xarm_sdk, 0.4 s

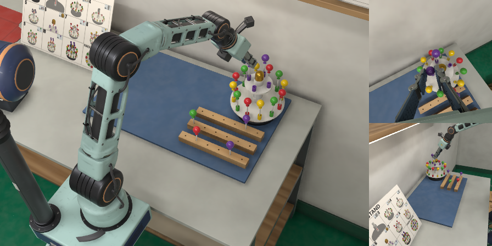R 645 -147 243, 50 -16 -85, -24 -97 4, 24. Base. Camera -441 -613 1421, 51 35 -78, 50 -87 -6
arm.set_servo_cartesian([645.0, -147.1, 243.0, 177.0, -31.7, -12.2])
arm.set_gripper_position(146)
base.move(0.0, 0.0, 0.0)

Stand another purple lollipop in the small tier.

arm.set_servo_cartesian([645.3, -145.9, 239.0, 175.8, -31.4, -11.6])
arm.set_gripper_position(118)
